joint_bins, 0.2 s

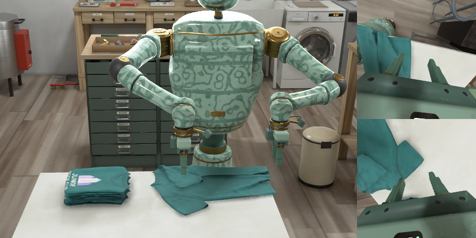R joints 90 31 -108 89 106 -81 -5, 505 -160 953, 7 0 -100, 100 -1 7, 60. L joints 65 42 -77 106 100 -108 6, 437 188 949, 3 0 -100, 100 -1 3, 60. Torso joints 405. Base. Camera 2105 -240 1803, -92 4 -38, 4 100 1

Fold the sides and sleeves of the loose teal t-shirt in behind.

119 122 129 114 123 134 120 139 121 123 126 123 120 133 124 139 128 128 128 128
